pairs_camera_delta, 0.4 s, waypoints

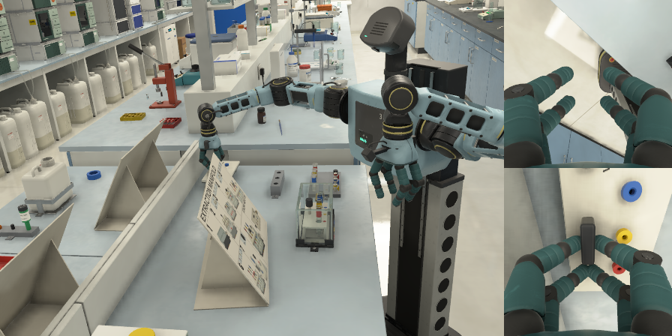R -158 -7 1927, 8 92 39, 98 1 -21, 7, tips 18 -12 130, 19 12 130, -19 5 130, -19 -5 130. L 309 56 1043, 8 92 39, -50 -30 81, 30, tips 19 23 131, 19 -23 131, -19 -23 131, -19 23 131. Base. Camera 798, -7 -92 -39

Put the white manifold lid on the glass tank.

R: position x=+7 y=-28 z=-25 rotation rx=-0.3 ry=+0.6 rz=-1.3 grip=-7 thumb thumb_x=+0 thumb_y=+23 thumb_z=-13 index index_x=+0 index_y=-35 index_z=-23 middle middle_x=+0 middle_y=-32 middle_z=-25 ring ring_x=+0 ring_y=+32 ring_z=-25 | L: position x=+0 y=+0 z=+0 grip=+1 thumb thumb_x=+0 thumb_y=+0 thumb_z=+0 index index_x=+0 index_y=+0 index_z=+0 middle middle_x=+0 middle_y=+0 middle_z=+0 ring ring_x=+0 ring_y=+0 ring_z=+0 | base forward=+0 left=+0 turn_left=+0.0
